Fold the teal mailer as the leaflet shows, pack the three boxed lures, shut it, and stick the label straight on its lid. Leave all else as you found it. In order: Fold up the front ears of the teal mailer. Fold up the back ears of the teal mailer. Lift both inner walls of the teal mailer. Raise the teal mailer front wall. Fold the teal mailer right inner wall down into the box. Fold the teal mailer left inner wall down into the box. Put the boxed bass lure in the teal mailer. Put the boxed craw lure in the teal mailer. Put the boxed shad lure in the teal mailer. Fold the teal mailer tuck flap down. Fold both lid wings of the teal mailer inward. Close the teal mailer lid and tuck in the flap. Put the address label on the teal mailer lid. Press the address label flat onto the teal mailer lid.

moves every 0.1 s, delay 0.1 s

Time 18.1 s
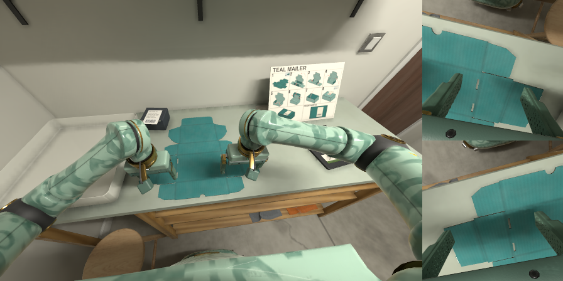C549 R524611313494600504401494488110e598567300 L457611306505600506401506489080e398587269 E494549

R502524501 L498524500e501514489
R503541502 L496541500e502521478
R505550502 L495551501e504524470
R505544500 L495545500500501501500e507522472
R504530500 L496530499
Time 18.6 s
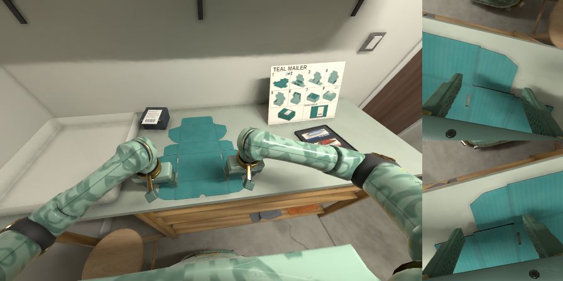C549 R526630314494600505401495488080e599580292 L455630306504600505401505489080e400596258 E494549

R503516500 L497515500
hold
R500500500500501499500 L500500500
L500500499
R500499500500500500500
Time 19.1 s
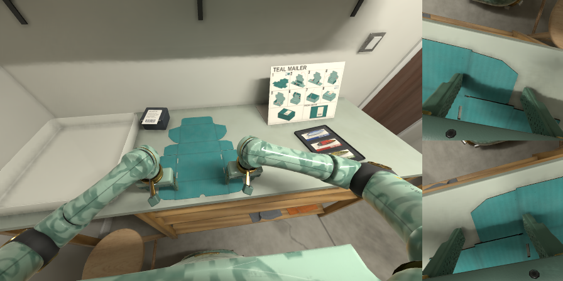C549 R527634314495600505401496489080e599582290 L455635306504600505401504489080e401599255 E494549

hold
hold
R500500499
R499502499 L500502499
R499504498 L500504499
R500505498 L500504499
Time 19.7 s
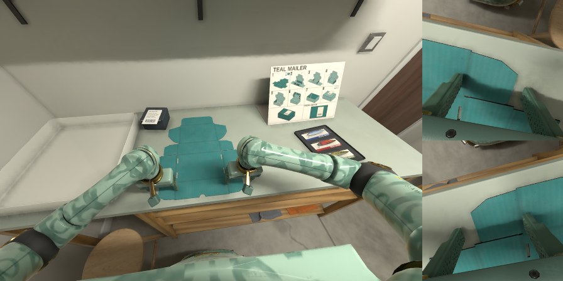C549 R527635314495600505401495489080e599582290 L455635306504600505401504489080e401599255 E494549

R500504499 L500503499
R500504500 L500504500
R500503500
R500504500 L500503500500500499500
hold
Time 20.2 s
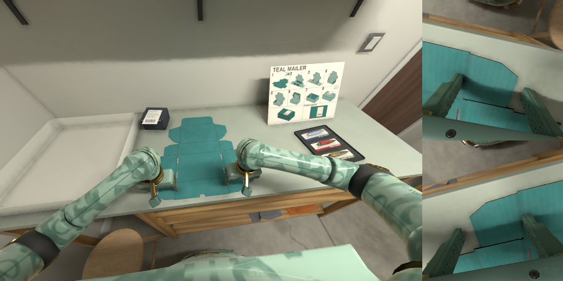C548 R527637314495600505401496489080e598583290 L455636306503600505401504489080e401599255 E494549

hold
R495502500 L505502500
R491500499 L510500500
R487499498 L514500500
R487499498 L513500501
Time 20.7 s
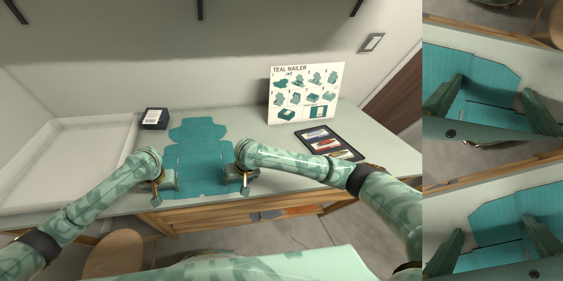C549 R524636313495600505401496489080e596584291 L458636306503600505401503489081e403599256 E494549

R492500499 L509500501
hold
R495499499500500502500
hold
R496499499 L506499500
R496497499 L505497499
R497494499 L504495499
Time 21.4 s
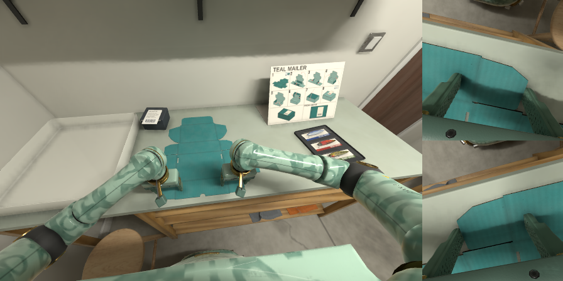C549 R523637313496600505401497489083e595584292 L458636306502600505401503489083e404599257 E494549

R496491500500500499500 L505491500500500501500
R494489501500500496500 L506489502500500504500
R493488501500500494500 L507488503499500506500
R492488502501500493500 L508488503499500506500
R490489502501501493500 L510489504499500506500e505482528
